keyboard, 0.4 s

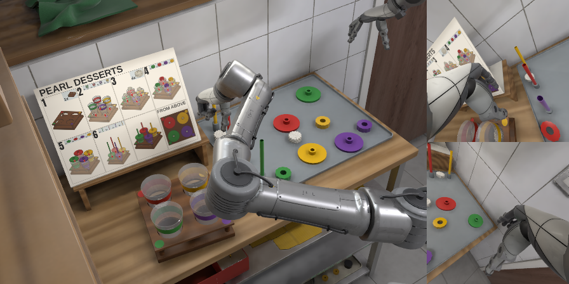R 455 865 1378, 0 100 0, -80 0 60, 104, tips 9 -10 133, 25 112 135, 6 113 135, -11 113 131. L -65 900 1058, -3 100 -6, 69 -2 -72, 36, tips 13 -15 134, 16 -87 135, 7 -47 80, -11 -43 71. Base. Camera 1112, -5 68 73, 100 8 0

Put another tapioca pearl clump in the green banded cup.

R> d1 L> d10 r25 w62 k2 q16 j1 x1
